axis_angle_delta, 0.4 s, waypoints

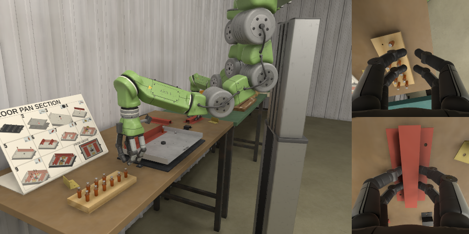R 304 -582 872, 0 0 -100, -90 43 0, 23, tips 18 -19 146, 18 20 146, -18 20 146, -18 -19 146. L 464 341 970, 0 0 -100, -80 61 0, 14, tips 19 15 146, 18 -15 147, -18 -14 146, -18 14 146. Base. Camera 212 1151 1352, 12 -96 -27, -99 -13 2

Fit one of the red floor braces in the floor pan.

right position: 0.3 0.6 6.6; rotation: 0.12 0.12 -0.99 0.5; gripper: 0.9; thumb: 0.0 2.9 -1.5; index: 0.0 -4.1 -2.4; middle: 0.0 -4.3 -2.6; ring: 0.0 4.1 -2.5
left position: 0.0 0.0 0.0; thumb: 0.0 0.0 0.0; index: 0.0 0.0 0.0; middle: 0.0 0.0 0.0; ring: 0.0 0.0 0.0
base: 0.0 0.0 0.0
